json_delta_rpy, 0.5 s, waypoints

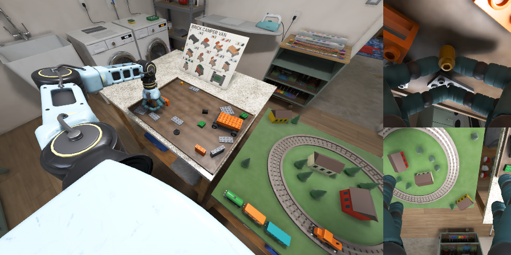R 545 -165 1301, 0 0 -100, 0 100 0, 112, tips 19 -66 131, 19 66 131, -19 66 131, -19 -66 131. L 367 536 897, -16 -12 -98, 58 -81 0, 9, tips 19 12 108, 19 -13 108, -19 -4 108, -19 6 108. Base. Head 40 53. Camera 111 50 1407, 46 39 -80, 64 -76 0

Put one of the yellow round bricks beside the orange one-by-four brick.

{"right": {"position": {"x": -0.3, "y": -0.3, "z": 0.0}, "index": {"index_x": 0.0, "index_y": -0.1, "index_z": 0.0}, "middle": {"middle_x": 0.0, "middle_y": -0.1, "middle_z": 0.0}}, "left": {"position": {"x": 30.2, "y": -70.0, "z": 63.3}, "rotation": {"roll": 0.3, "pitch": 0.2, "yaw": -26.5}, "grip": 0.00, "thumb": {"thumb_x": 0.0, "thumb_y": -8.0, "thumb_z": -6.0}, "index": {"index_x": 0.0, "index_y": 13.0, "index_z": -10.0}, "middle": {"middle_x": 0.0, "middle_y": 12.0, "middle_z": -10.0}, "ring": {"ring_x": 0.0, "ring_y": -12.0, "ring_z": -10.0}}, "base": {"forward": 0.1, "left": 0.0, "turn_left": 0.0}}
